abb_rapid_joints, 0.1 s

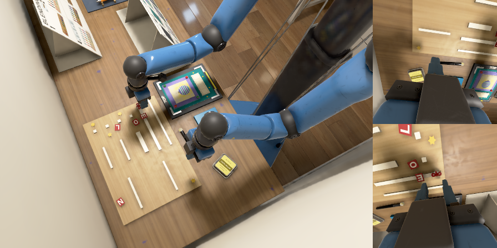R joints -6 22 84 0 -105 5, 562 -165 65, 0 1 -100, 1 -100 -1, 38. L joints -12 10 113 -2 -111 9, 503 131 134, 21 -1 -98, -4 -100 0, 0. Torso joints 720. Base. Camera 686 328 1022, -23 -32 -92, -89 45 6
T_ROB_R: MoveAbsJ [-5.9,21.8,83.6,0.3,-105.4,5.4], vmax, fine, tool0;
T_ROB_R: g_MoveTo 38.2;
T_ROB_L: MoveAbsJ [-12.3,9.6,113.1,-2.1,-110.7,9.0], vmax, fine, tool0;
T_ROB_L: g_MoveTo 0.0;
Set_torso [719.8];
Set_base [0.0,0.0,0.0];

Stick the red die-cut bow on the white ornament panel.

T_ROB_R: MoveAbsJ [-5.2,24.3,79.9,0.2,-104.0,4.7], vmax, fine, tool0;
T_ROB_L: MoveAbsJ [-12.3,9.6,113.1,-2.0,-110.8,9.0], vmax, fine, tool0;
T_ROB_L: g_MoveTo 0.3;
Set_base [-0.1,0.0,0.0];
